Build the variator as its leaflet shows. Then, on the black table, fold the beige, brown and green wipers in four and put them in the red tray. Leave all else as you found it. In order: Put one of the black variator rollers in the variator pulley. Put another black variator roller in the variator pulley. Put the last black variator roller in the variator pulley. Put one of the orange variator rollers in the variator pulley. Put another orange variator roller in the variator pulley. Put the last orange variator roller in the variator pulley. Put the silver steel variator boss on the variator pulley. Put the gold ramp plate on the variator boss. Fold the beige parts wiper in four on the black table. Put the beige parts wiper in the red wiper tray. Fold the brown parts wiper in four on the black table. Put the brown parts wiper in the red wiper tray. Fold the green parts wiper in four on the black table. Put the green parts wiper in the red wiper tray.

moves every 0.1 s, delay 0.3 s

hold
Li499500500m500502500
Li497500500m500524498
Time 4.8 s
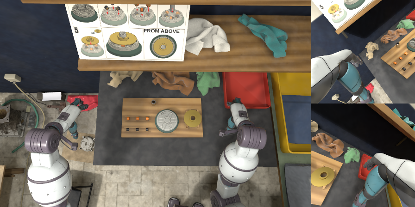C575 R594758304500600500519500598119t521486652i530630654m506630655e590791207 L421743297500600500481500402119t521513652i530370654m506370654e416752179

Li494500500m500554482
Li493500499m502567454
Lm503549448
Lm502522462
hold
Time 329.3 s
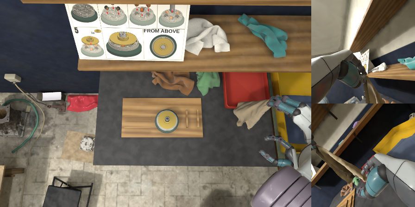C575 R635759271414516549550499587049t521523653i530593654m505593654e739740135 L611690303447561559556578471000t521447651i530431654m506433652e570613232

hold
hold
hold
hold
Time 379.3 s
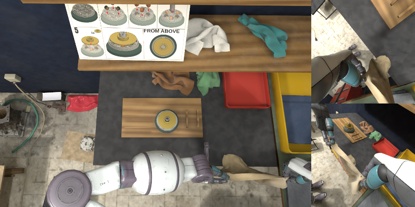C575 R647750237500594465457531585000t516550654i528562655m506563655e747693160 L582760236589541481544412517000t521448653i530433655m506435654e443670231

R500514529e492505520 L500509521
R500511529e492503520 L500507520
R500509529e492504519 L500505521
R500509528e491504520 L499505521
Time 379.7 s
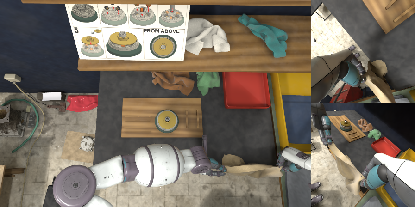C575 R647757249500594465457532585000t516550654i528562655m506563655e744698168 L582766244589541481544412517000t521448652i530433655m505435654e445672234

R500507529 L500503522
R500507530 L500504522
R500507530 L500503523
R500507530 L500503524
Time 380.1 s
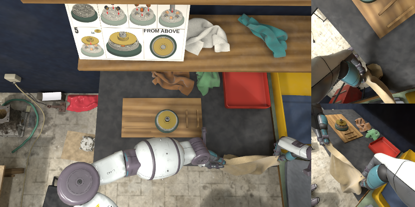C575 R647761260500594465457532585000t516550654i528562655m506563655e741699176 L582768253589541481544412517000t521448652i530433655m505435654e447673236

R500506530 L500503525
R500506530 L500502526e507502506
R499506530 L500501526e507500506
R499506530 L500502526e508501507
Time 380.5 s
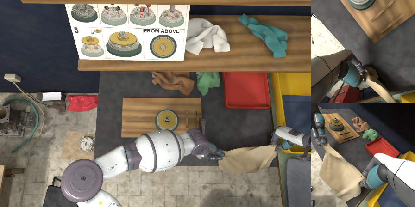C575 R647764273500594465457531585000t516550653i528562655m506563655e737701185 L582769262589541481544412517000t521448652i530433655m505435654e449675238

R500506530e487502520 L500503526t502490497i500509497e508502507
R500506529e487501519 L500502526t502492497i500508497
R500504528 L500500526
R499508525 L500503523
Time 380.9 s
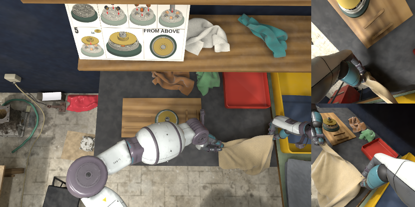C575 R647766285499594465457531585000t516550653i528562655m506563655e732703193 L582770272589541481544412517000t521448652i530433655m505435654e452676241

R500507524 L500502522
R501507524 L500502521
R500508522 L500502520501499500500
R500507518 L500502516
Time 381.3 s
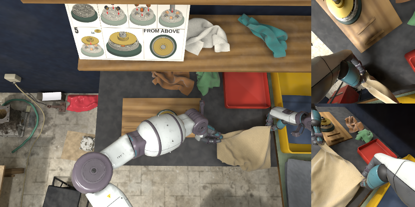C575 R647769296499594465457531585000t516550653i528562655m506563655e726704200 L582771283589541481544412517000t521448652i530433655m505435654e456678244

R499504512 L500501511
R500502507 L499501507e503498502
R500501504 L500500504
hold
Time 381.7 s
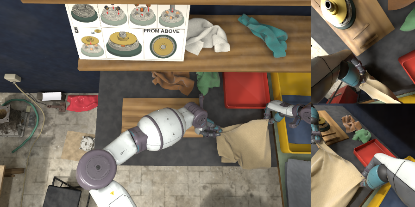C575 R647772304499594465457531585000t516550653i528562655m506563655e721706206 L582771290589541481544412517000t521448652i530433655m505435654e458679246

hold
hold
hold
hold
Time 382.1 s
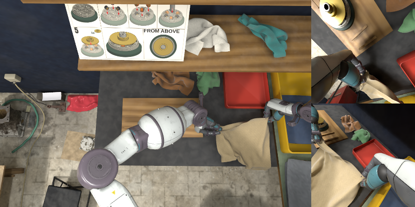C575 R647772305500594465457531585000t516550653i528562655m506563655e720707207 L582771291589541482544412517000t521448652i530433655m505435654e459679246

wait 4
R500494496e503493498 L500493498
R500486490 L500486496
R500475483 L500476492
R500471477 L499471489
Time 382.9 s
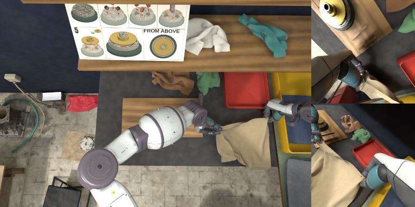C575 R647772305500594466457531585000t516550653i528562655m506563655e720707207 L582771292589541482544412517000t521448652i530433655m505435654e459679246

R500466475 L499467487
R500466475 L500468486499501500500e491483491
R500468475 L500469486t502490497i499509497
R501468475e512483486 L500469486t502488496i499510496m501503499
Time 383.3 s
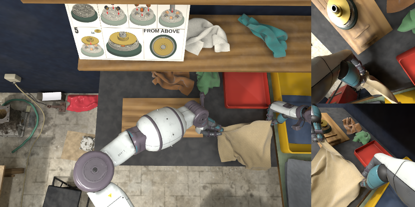C575 R647764300500594466458531585000t516550653i528562655m506563655e724702203 L582763289589541482544412517000t521448652i530433655m505435654e457675244

R500467475 L499469484t502490497i499509497m501502499
R500465474 L499468482
R500463473 L499466481t501491497i499508497
R501461473 L499465479t502489497i499509497e491486488
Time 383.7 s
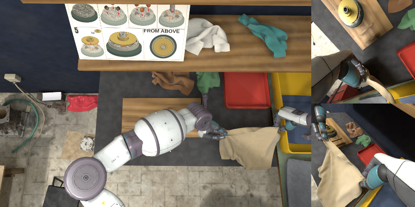C575 R647751289500594466457530585000t516550653i528562655m506563655e730697197 L582751283589541481544412517000t521448652i530434655m506436654e453669240

R500461473e509482486 L500465479t502487496i499511496m500503499e490484487
R500463473e508482486 L500466478t502485495i499512495m500504498e491486487
R500465472 L499468477t503483494i499514495e490488487
R500470472 L499473475t503481493i500515494m500505498
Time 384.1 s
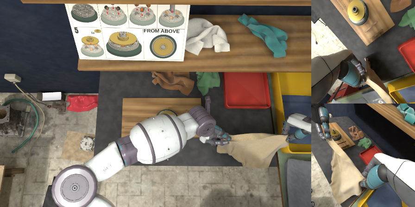C575 R647734277500594466458530585000t516550654i528562655m506563655e735689189 L581735274589541482544412517000t521448653i530433655m506436654e447663234

R500475472 L499478475t503480492i500516493m500506497
R501481472 L500484475
R501489471 L500490473
R501494470 L500494472t503488496i498512496m501505498
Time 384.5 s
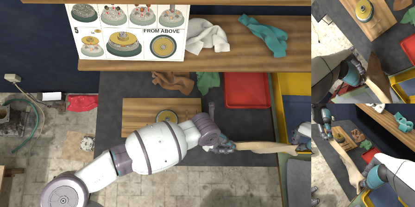C575 R647722267500594466457530585000t516550653i528562655m506563655e738685184 L581725266589541481544412517000t521447653i530433655m506435654e445659230

R500497469 L500497470t502494498i499509497m501503499e491498490
R500498469 L499497469t502492498e493497490
R500498471e507496481 L499498470t503493498
R500499473e507496481 L499500472t503491497
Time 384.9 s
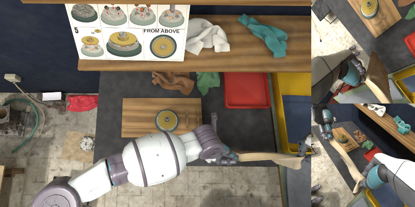C575 R647717256500594466457530585000t516550653i528562655m506563655e741683177 L581720255589541481544412517000t520445652i531433655m505435654e441658226

R500501477 L500502476i498510496
R500506479 L500506479t502492498i498509497
R500513482 L500513482
R500516484 L500517484
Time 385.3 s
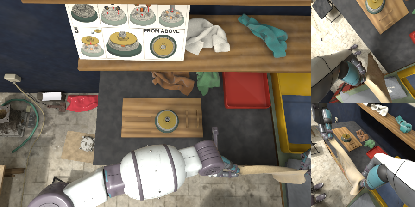C575 R647716244500594466457530585000t516550653i528562655m506563655e745682168 L580719243589541481544412517000t520446653i531433655m506435655e438658222

R500516488 L500517488t503492497
R500513491 L500513491m500504498
R500510495 L500509495
R500506497 L500506497
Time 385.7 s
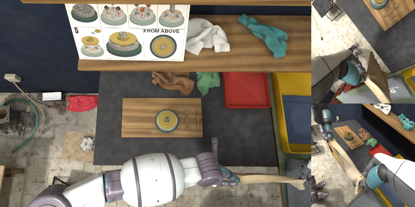C575 R647721235500594466457531585000t516550653i528562655m506563655e747684161 L580724235589541481544412517000t519446653i530433656m506435655e436660221

hold
Li500509497
hold
hold
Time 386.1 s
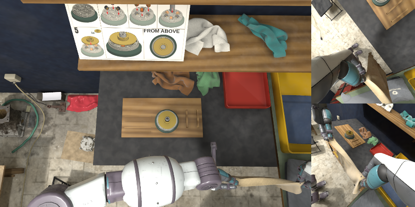C575 R647725233500594466457531585000t516550653i528562655m506563655e748685160 L581728233589541481544412517000t519447653i530434656m506436654e436661221

hold
hold
hold
hold
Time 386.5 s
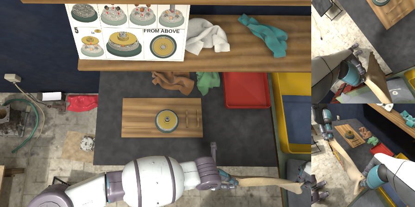C575 R647725233500594466457531585000t516550653i528562655m506563655e748685160 L580728233589541481544412517000t520447653i530434656m506436654e436661221

hold
hold
hold
hold
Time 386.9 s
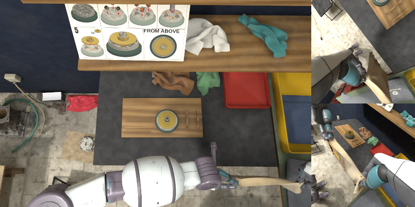C575 R647725233500594466457531585000t516550653i528562655m506563655e748685160 L580728233589541481544412517000t520447653i530434656m506436654e436661221

hold
hold
hold
hold
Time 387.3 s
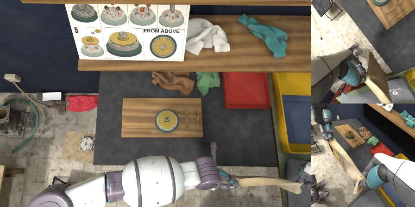C575 R647725233500594466457531585000t516550653i528562655m506563655e748685160 L580728233589541481544412517000t520447653i530434656m506436654e436661221

hold
hold
hold
hold
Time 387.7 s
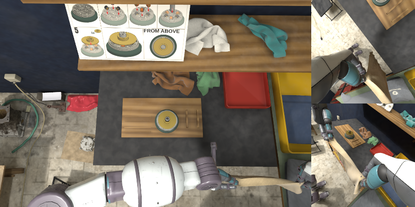C575 R647725233500594466457531585000t516550653i528562655m506563655e748685160 L580728233589541481544412517000t520447653i530434656m506436654e436661221

hold
R500509500 L500509500
R500519500 L500519500e500503503
R500530501 L500530501e502508506
R500535501 L500535502t503490497i499510496e504511508
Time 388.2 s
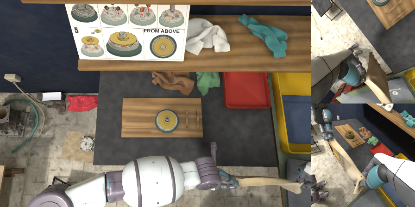C575 R647725233500594466457531585000t516550653i528562655m506563655e748685160 L580728233589541481544412517000t520447653i530434656m506436654e436661221

R500538501 L500538501t503491497i499509496e504512509
R500535501 L500535501t503489496i499510496e505511509
R500531502 L500531502t503487496i499512496m501505498e506509509
R501527503 L500527503t503485495i499514495e505508508
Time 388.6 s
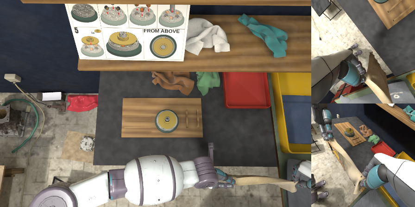C575 R647735233500594465457531585000t516550653i528562655m506563655e748689159 L581738233589541481544412517000t520447653i530434655m506436654e437664224

R501524506 L500523506t503483494i499515494m501506497e504507507
R500523510 L500521509t504481492i499516493m500507496e504507507
R500518518 L500517516t503487495i499512495m500505497e504506507
R500516524 L500515521t502492497i498509497m500503498e506504508
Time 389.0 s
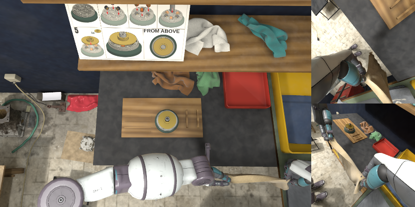C575 R647748234500594465457531585000t516550653i528562655m506563655e748692158 L581751234589540481544412517000t520447653i530434656m506436655e439668227

R500517528 L499516525e507503509
R499514531 L499513526
R500510531 L500509526
R500509528e492503520 L500508525
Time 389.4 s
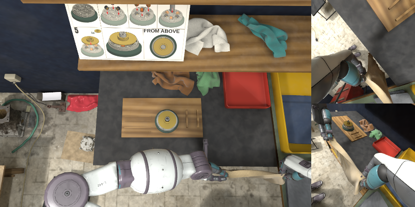C575 R647756241500594465457531585000t516550653i528562655m506563655e746696163 L581758239589541481544412517000t520446653i531434655m506436654e442671230

R500507527e492501519 L500506524
R500506528 L500505525
R499505529 L500505525
R499505529 L500505526
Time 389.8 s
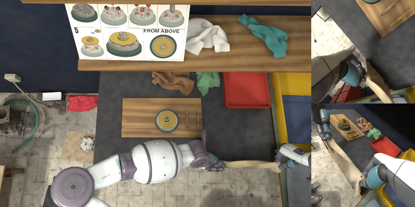C575 R647761254500594465457532585000t516550653i528562655m506563655e742699174 L581763251589541481544412518000t519447653i530435655m506436654e445673234

R499504529 L500503526501499500500
R499505529 L499503525
R500505529e490502519 L499504523e508501506
R500505529e489500520 L500503524e508500507
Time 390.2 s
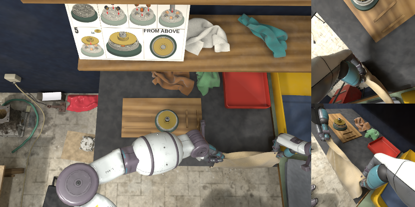C575 R647763264500594465457531585000t516550653i528562655m506563655e739700180 L581765260589541481544412517000t519447653i530435655m506436654e447674236

R500505529 L501503524e508501507
R500506529 L500503523e508504507
R499505529 L500503522e508504507
R499507527 L499505520e508505507
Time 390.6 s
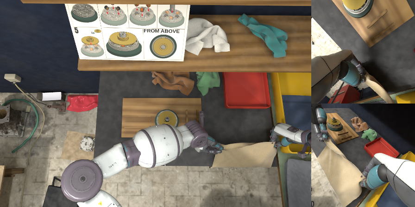C575 R647765276500594465457531585000t516550653i528562655m506563655e735701188 L580766270589541481544412517000t519447653i530435655m506436654e450675238

R499503527 L500501521e508500506
R499505525 L500503519
R500506523 L500504518
R500508522 L500505518
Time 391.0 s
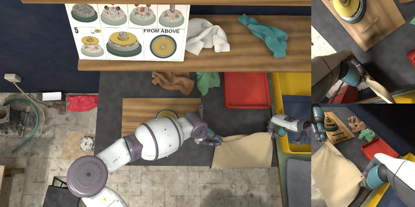C575 R646767288499594465457532585000t516550653i528562655m506563655e730703196 L581767279589541481544412517000t519447653i530435655m506436654e453677241

R499506522 L500503518
R499506521 L500503516
R499505517 L500503513
R499504512 L500502509
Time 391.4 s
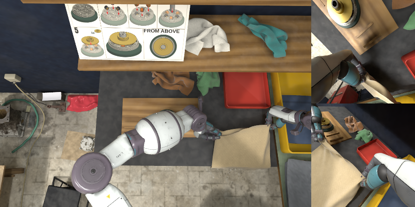C575 R646769297499594465457531585000t516550653i528562655m506563655e725704202 L580769286589541481544412517000t519447653i530435655m506436654e456678244

R500502507 L500501505
R500500504 L500501503
R500500502
hold
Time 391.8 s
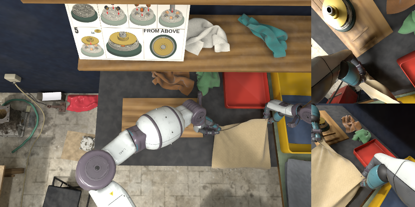C575 R646772304500594465457531585000t516550653i528562655m506563655e720706207 L580770292589541481544412517000t519447653i530435655m506436654e458679245

hold
hold
hold
hold
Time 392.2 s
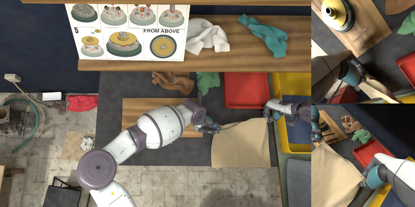C575 R646772306500594465457531585000t516550653i528562655m506563655e720706207 L580770293589541482544412517000t519447653i530435655m506436654e458679246

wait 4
R500500502 L500500501
R500501504 L500500503
R500501506 L500501505
R499502507 L500502506
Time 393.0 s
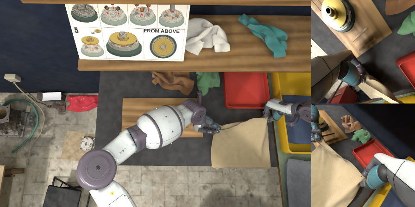C575 R646772306500594466457531585000t516550653i528562655m506563655e720706207 L580770293589541482544412517000t519447653i530435655m506436654e458679246

R499501507 L500502505
R499501505 L500501504
R500500503
R500500502 L500500501
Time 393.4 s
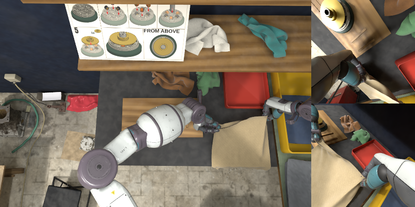C575 R646772308500594465457531585000t516550653i528562655m506563655e719706209 L581771295589541482544412517000t519447653i530435655m506436654e459680246

R500500501
hold
hold
hold
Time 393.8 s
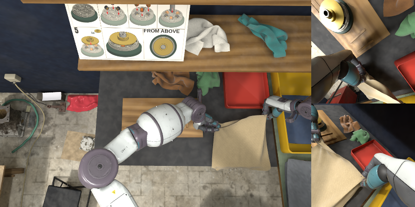C575 R646772309500594466457531585000t516550653i528562655m506563655e717707210 L580771295589541482544412517000t519447653i530435655m506436654e459680246

hold
R500499500 L500499500
R500497500e500495502 L500497501
R500495501 L500495501
R500494501 L499494501e502495501
R500495501 L500495501
R500496501 L500496501
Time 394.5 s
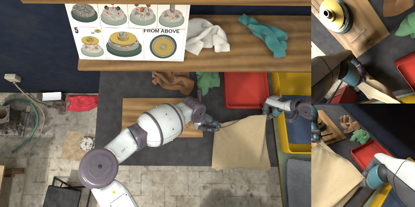C575 R646772309500594466457531585000t516550653i528562655m506563655e717706210 L581771296589541482544412517000t519447653i530435655m506436654e459680246

R500497501
hold
L500499500
hold
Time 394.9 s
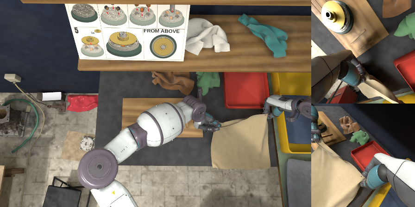C575 R646770310500594466457531585000t516550653i528562655m506563655e717705210 L580769296589541482544412517000t519447653i530435655m506436654e459678246

hold
hold
R501497495 L501500498
R501494489 L501500495
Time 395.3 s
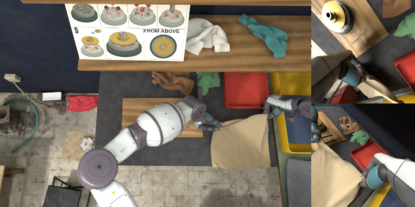C575 R646769310500594466457531585000t516550653i528562655m506563655e717705210 L580768296589541482544412517000t519447653i530435655m506436654e459678246

R501491482 L501500491
R501489477 L501500488
R502489475 L502500486
R502491474e515493483 L503500485
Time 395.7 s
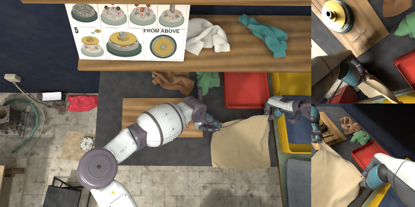C575 R646768307500594466457531585000t516550653i528562655m506563655e719704209 L581768295589541482544412517000t519447653i530435655m506436654e459678246

R503494475 L503501485
R503495475 L502501485
R502497474 L502501484
R502498474 L502501483500501500500
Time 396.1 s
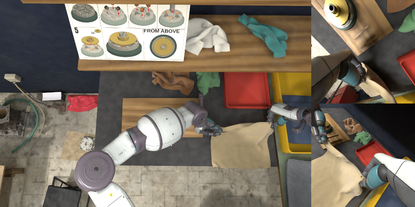C575 R646764297500594466457531585000t516550653i528562655m506563655e725703203 L582768289589541482544412517000t519447653i530435655m506436654e457678245

R503499474501500500500 L503501482501504500500e499496499
R503501473503501500500e515497477 L503502482503506501500
R504503472504501500500 L504502481505507501500
R504504472505501500500 L504503480505507501500
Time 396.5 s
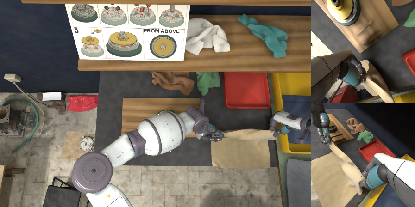C575 R648763285500594467457530585000t516550653i528562655m506563655e732702193 L582769282589541480544412516000t519447653i530435655m506436654e456677243

R503508473504501500500 L503505480505507501500
R503508474504501500500 L503505481505507501500t503489497
R503509476505501500500 L503506482505508501500t503490498
R503511477506502500500 L503507482505509501500
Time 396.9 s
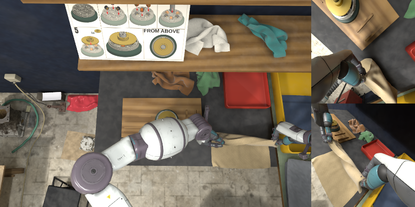C575 R649764276500596473459525588000t517550654i528562655m506563655e737701185 L584770275587543475546412507000t519447653i530435655m506436654e456676243

R502513478506502500500 L502509483506510501500t503491497
R502516479506502500500 L502510484507509501500
R502516480506501500500e508502477 L502512485507509501500e506497504
R502517482506501500500 L502512485506509501500
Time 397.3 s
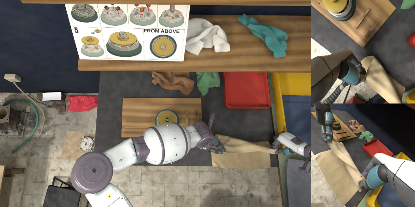C575 R650769267499598480461518590000t517550654i528562655m506563655e741703174 L585773267583547469547412495000t519446653i530434656m506435655e456676244

R501516484505501500500 L502512486506509502500t504488496i500511496m501505498
R501517485505501500500 L502512487505508502500t504490497i500509497e503509503
R501517487505501500500 L502511488505507501500m500504499e500517501
R501517488504502500500 L501512488504506500500t503490497
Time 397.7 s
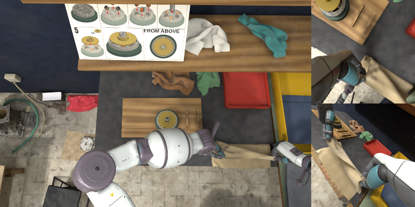C575 R651775259499599488463511592000t517550654i528562655m506563655e745704165 L585777261578551463547414481000t519447653i530435656m506435654e458675245

R500517490504501500500 L501513489504506500500
R500516491504501500500 L502512491504506501500
R501514493504501500500 L501511493504505501500
R501511495503501500500 L501508495503504501500
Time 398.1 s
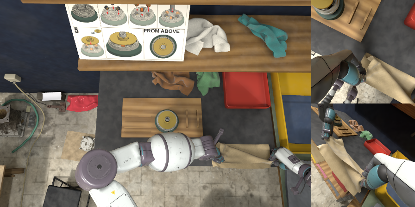C575 R651782254499600494464505593000t517549654i528562654m506562655e746707158 L586782255573554459546416470000t519447653i530435655m505435655e458680246

R500506497 L500505497502502500500m501504498
R499504498 L500503498501501500500
R500502500
hold
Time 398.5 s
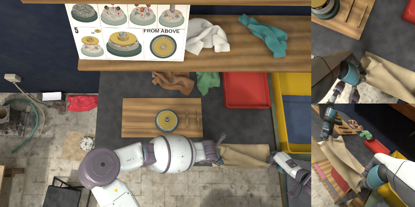C575 R651787252499600499465501594000t517549654i528562654m506562655e747709155 L586786253570557457544418463000t519447653i530435655m505435655e460681247

L500500500
hold
hold
R499493503 L499495502499499500500
